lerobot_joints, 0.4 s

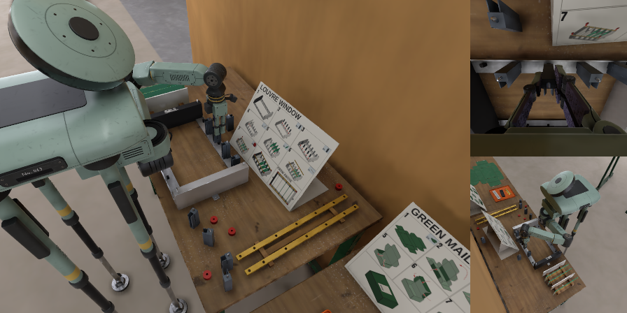R joints -93 104 67 132 64 97 -44, 520 125 99, 0 0 -100, 1 -100 0, 21. Torso joints 608. Base. Camera 167 -706 871, 32 61 -72, 89 -46 0
{"j1.pos": -92.9, "j2.pos": 104.1, "j3.pos": 67.0, "j4.pos": 132.2, "j5.pos": 64.1, "j6.pos": 96.8, "j7.pos": -44.0, "grip.pos": 17, "t1.pos": 607.9, "forward.pos": 0.0, "left.pos": 0.0, "turn_left.pos": 0.0}

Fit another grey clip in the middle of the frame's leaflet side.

{"j1.pos": -92.9, "j2.pos": 103.6, "j3.pos": 67.9, "j4.pos": 132.4, "j5.pos": 64.6, "j6.pos": 96.4, "j7.pos": -43.9, "grip.pos": 0, "t1.pos": 607.9, "forward.pos": -0.1, "left.pos": 0.1, "turn_left.pos": 0.0}
